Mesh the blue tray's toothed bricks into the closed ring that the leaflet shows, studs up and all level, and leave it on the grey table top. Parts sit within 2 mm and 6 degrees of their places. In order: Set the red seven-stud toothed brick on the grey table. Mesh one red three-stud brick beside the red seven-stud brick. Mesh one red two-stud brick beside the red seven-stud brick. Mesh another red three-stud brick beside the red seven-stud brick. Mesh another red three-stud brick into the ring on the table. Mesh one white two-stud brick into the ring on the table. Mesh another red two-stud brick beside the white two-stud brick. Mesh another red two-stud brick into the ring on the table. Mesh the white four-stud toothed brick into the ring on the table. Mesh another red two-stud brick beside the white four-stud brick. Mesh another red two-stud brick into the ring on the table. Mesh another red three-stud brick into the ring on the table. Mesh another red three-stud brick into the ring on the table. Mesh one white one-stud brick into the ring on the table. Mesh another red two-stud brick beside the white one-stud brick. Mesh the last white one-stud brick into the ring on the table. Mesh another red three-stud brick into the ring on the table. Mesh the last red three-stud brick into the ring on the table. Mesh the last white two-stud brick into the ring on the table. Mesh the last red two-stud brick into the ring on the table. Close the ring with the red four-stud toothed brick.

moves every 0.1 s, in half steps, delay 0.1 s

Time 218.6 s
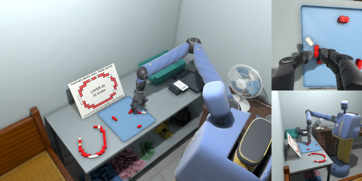C544 R517872588498600497421496438023t500477677i515522678m485522678e612753635

hold
R500496498
hold
R500496498
hold
R498496496
hold
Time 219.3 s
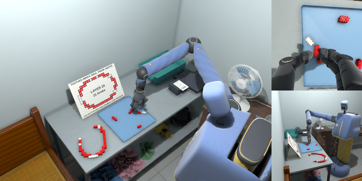C544 R517872588498600497421497438023t500477677i515522678m485522678e612753634

hold
R502498498
R502504498
R502516498
R502524496
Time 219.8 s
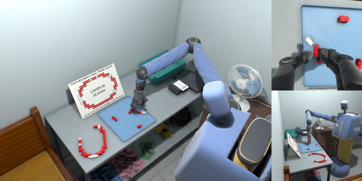C544 R517873588498600497421497438023t500477677i515522678m485522678e612754635

R502526496
R502522498
R502516498
R500508498
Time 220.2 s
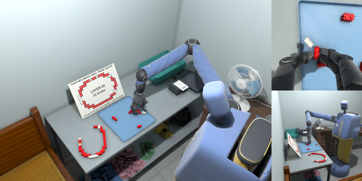C544 R517878588498600497421497438023t500477677i515522678m485522678e611756635

hold
hold
Rt500505500i500496500m500495500
Rt500506500i500495500
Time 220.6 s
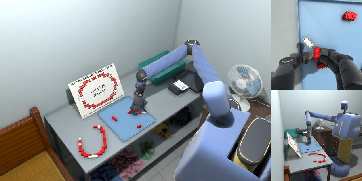C544 R517879588498600497421497438023t500477677i515522678m485522678e611757635

Rt500506500i500495500m500495500
Rt500501500i500499500m500499500
Rt500504498i500498499m500497499
hold
Rt500505499i500496499m500496499
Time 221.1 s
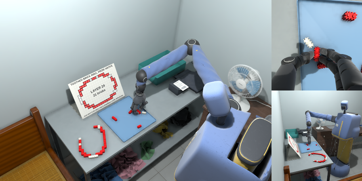C544 R517879588498600497421497438016t500480677i515519679m485519679e611757635

Rt500504499
hold
hold
hold
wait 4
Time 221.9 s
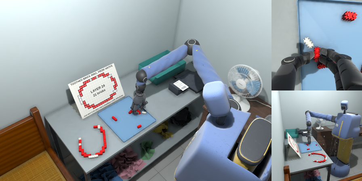C544 R517879588498600497421497438015t500481677i515518679m485519679e611757635

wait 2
R502492498
R502484498
R500476498
R500470498
R500470496
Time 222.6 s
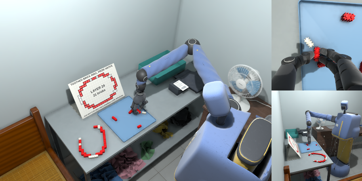C544 R517877588498600497421496438015t500481677i515518679m485519679e611756635

R500474496
R500482498
Re500492498
hold
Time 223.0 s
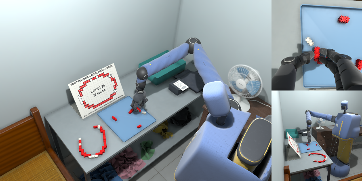C544 R517872588498600497421497438015t500481677i515518679m485519679e612754635

hold
hold
hold
R502498496
R502500496
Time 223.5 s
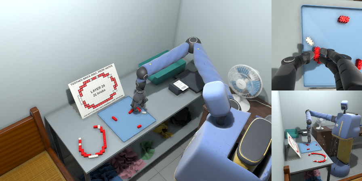C544 R517872588498600497421497438015t500481677i515518679m485519679e612753634

hold
hold
hold
R483496488502502500500
R459498475502504500500
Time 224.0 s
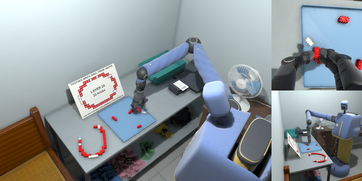C544 R517872588498600497421497438015t500481677i515518679m485519679e612753635

R431498460500508500500
R414500452500512500500
R401498445500514500500e397506464
R396500439500514500500e392496454
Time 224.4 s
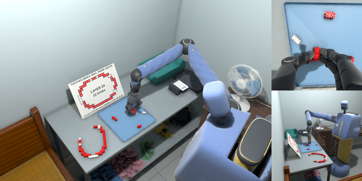C544 R504872581498600497418497443015t500481677i515518679m485519679e598754630

R390496436500514502500e388472440
R390496438500514502500e394478438
R390494438500514502500e398500439
R392498438500514502500e402514439
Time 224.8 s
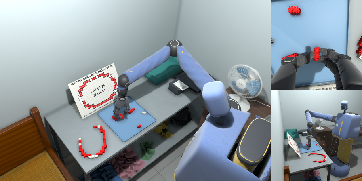C544 R482873568499600497413498452015t500481677i515518679m485519679e574750618

R390498438498514502500e406514434
R390498438500516502500
R390496438500516502500
R390496438500514502500
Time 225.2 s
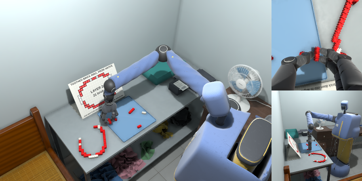C544 R459873555499600497408497461015t500481677i515518679m485518679e553752603

R390498438500514502500e414522413
R392498438500514502500e415520405
R390496438500514504500e418520399
R392498440500514504500
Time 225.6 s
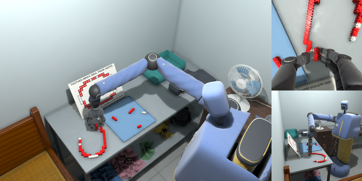C544 R436873542499600496404498471015t500481677i515518679m485518679e535756584

R403500447502514502500
R418504453502512502500
R437504463500508504500
R457504475500506504500
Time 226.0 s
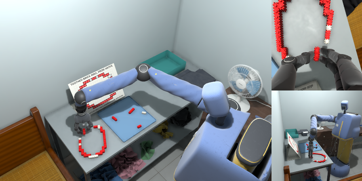C544 R413873529498600496402497481015t500481677i515518679m485518679e518762559

R479502488
hold
hold
hold
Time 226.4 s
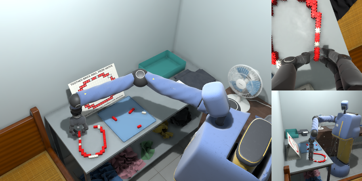C544 R409874527497600496401496483015t500481677i515518679m485518679e517764555

hold
hold
R502496500
hold
R502498500
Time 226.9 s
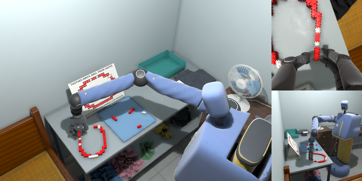C544 R409874527496600496402496483015t500481677i515518679m485518679e517764556

hold
R502498500
hold
R502502498502500500500
R502506498504500500500
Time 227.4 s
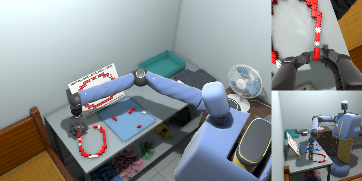C544 R409874527496600497402496483015t500481677i515518679m485518679e517764556

R502508498
R502508498
R502508498
R502508498
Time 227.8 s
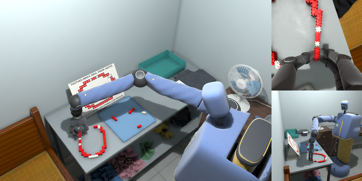C544 R409876527497600498402496483015t500481677i515518679m485518679e516765555

hold
hold
hold
R502502498
R502508498
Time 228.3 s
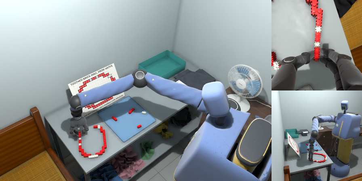C544 R409877527496600498402496483015t500481677i515518679m485518679e516766555

R502510498
R502508498
R502504498
hold
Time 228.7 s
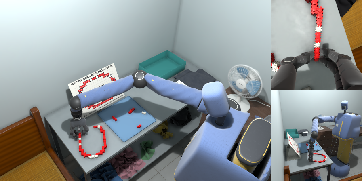C544 R409879527497600498402496483015t500481677i515518679m485518679e516767555

hold
R500498498t500503499i500497499m500497499
Rt500501500i500499500m500499500
Rt500499500i500501500m500501500
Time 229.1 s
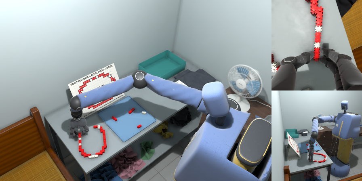C544 R409880527497600498402496483015t500481677i515518679m485519679e516767554

Rt500498500i500502500m500502500
Rt500497500i500504500m500504500
Rt500496500i500504500m500504500
Ri500502500
Rm500501500
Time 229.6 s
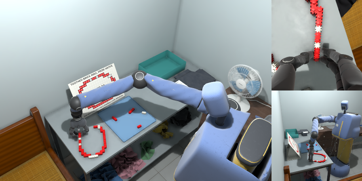C544 R409880527497600498402496483023t500477677i515522679m485522679e516767554

hold
hold
R502490500e497496492
R502480500
R502468498t500501499m500499499
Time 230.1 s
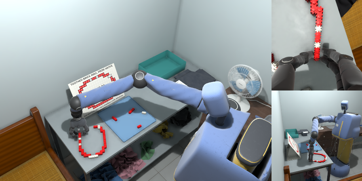C544 R409879527497600498402496483025t500476677i515523679m485523679e516767554

R506466499
R519470512i500499499
R537482528500496500500
R562490547500494498500
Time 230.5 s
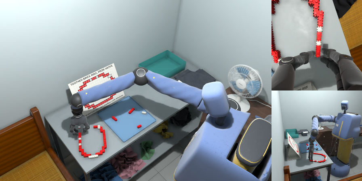C544 R413873530496600498402496482023t500477677i515522678m485522678e519761560

R581494559500490498500e550480587
R595494572500490498500e562478598
R603496577500488498500e572480602
R605498576500488496500
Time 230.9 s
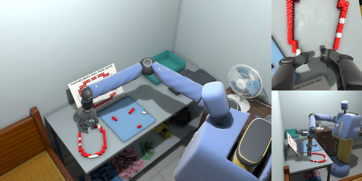C544 R431872545497600499403497475022t500477677i515521678m485522678e533756582

R605498576502488496500
R604496579502488496500e578486582
R603496577500488496500e579484575
R594498568500490496500
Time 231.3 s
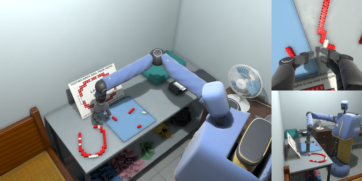C544 R450872559498600499405498467023t500477677i515521678m485522678e546753597

R579496557500492496500
R559496543502494496500
R542496531502496496500
R522498514
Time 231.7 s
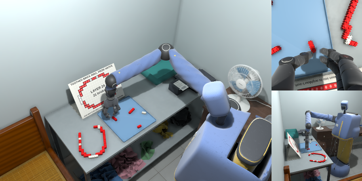C544 R465872571500600500407500462023t500477677i515521678m485522678e561751609

hold
R502498498
hold
R502498498
R500508498
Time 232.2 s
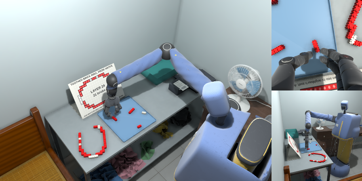C544 R467872573501600500408501462023t500477677i515521678m485522678e563751611

R500520498e494512499
R500526498
R500524498
R500518496
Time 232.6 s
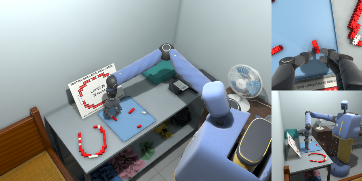C544 R467876573501600500408501462023t500477677i515521678m485522678e562752610

R502512498
R502504498
hold
hold
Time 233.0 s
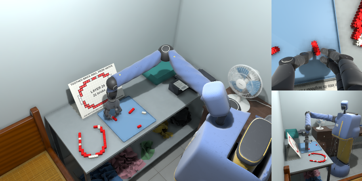C544 R467879573501600500408501462023t500477677i515521678m485522678e562755611

Rt500505500i500496500m500495500
hold
Rt500505500i500496500
Rt500505500i500496500m500495500
Rt500505500i500495500m500495500
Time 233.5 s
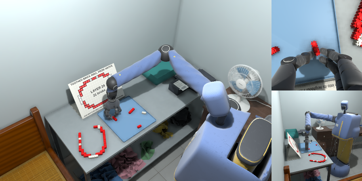C544 R467879573501600500408501462014t500481677i515518678m485518678e562754611

Rt500499500i500501500m500495500
Ri500501500m500495500
Rm500495500
Rm500495500
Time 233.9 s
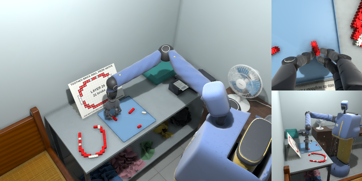C544 R467879573501600500408501462012t500482677i515519678m485512678e562754611

Rt500502499i500498499m500500499
Rt500504499i500497499m500500499
hold
Ri500497499
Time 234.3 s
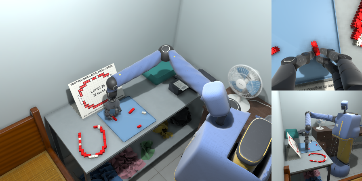C544 R467879573501600500408501462009t500483676i515518678m485509677e562754611

hold
hold
hold
R500494498
R500488498
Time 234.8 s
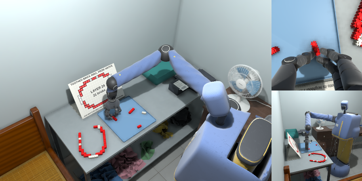C544 R467879573501600500408501462008t500483676i515518678m485509677e562754611

R500480496
R502474496
R502470498
R500470498
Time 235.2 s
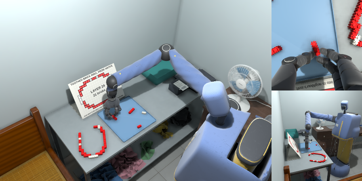C544 R467875573501600500408501462008t500483676i515518678m485509677e563752611

R500478498
R500488498
hold
hold
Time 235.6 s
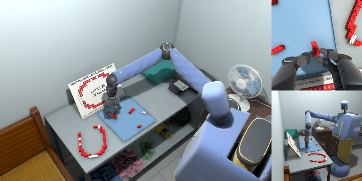C544 R467872573501600500408501462008t500483676i515518678m485509677e563751611

hold
hold
hold
R500498496
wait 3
R484498488500504500500
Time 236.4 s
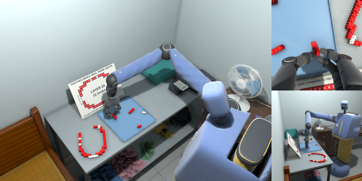C544 R467872572501600500408501462008t500483676i515518678m485509677e563751610

R463498476500512500500e465510476
R439498463500520500500e447510460
R424498454500524500500e431514446
R411498448498528500500e421500429
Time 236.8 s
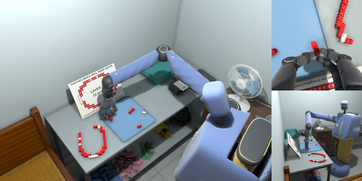C544 R458872567501600499404501472008t500483676i515518678m485509677e556752606

R405498445498532500500e418500419
R403496443498534500500e420514417
R401496443498534502500
R403496445500532502500
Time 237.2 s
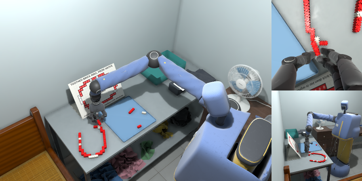C544 R438872556502600497400502494008t500483676i515518678m485509677e540752589

R405498445500532502500
R413502448500530502500e433532405
R426504456500524502500e443518408
R446504466500518502500e457514424
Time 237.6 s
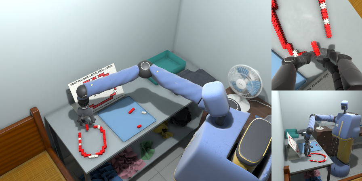C544 R417873544501600496402502518008t500483676i515518678m485509677e522759566

R461506476500514502500e470522445
R481504488e485516472
R494500497e492510487
hold
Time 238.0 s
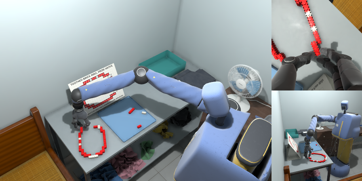C544 R411874541500600495403501525008t500483676i515518678m485509677e519761558

R502498498500500502500
hold
hold
R502502500500500498500
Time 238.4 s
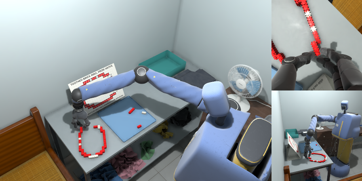C544 R411874541499600495403500525008t500483676i515518678m485509677e519761559

R502506500500500496500
R502510498500500496500
R500510498
R502508498
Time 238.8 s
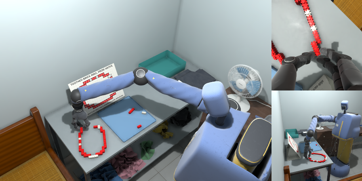C544 R411876541502600495403503525008t500483676i515518678m485509677e518762557

R502506498
R502504500
hold
hold
